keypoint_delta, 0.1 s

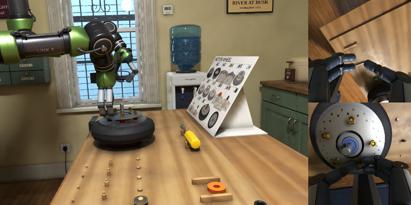R -146 177 767, 0 100 -1, 2 -1 -100, 10, tips 0 -14 130, 12 13 131, -12 13 131. L -138 115 1153, 0 100 0, 91 0 -41, 16, tips 0 17 129, 12 -16 131, -12 -15 131. Base. Camera 284, -1 18 98, 100 4 0

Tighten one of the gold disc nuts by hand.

R500499500477501498519501505t500499500i500500500 L500500500505500499497500502t500500500i500500500m500500500 B500500500
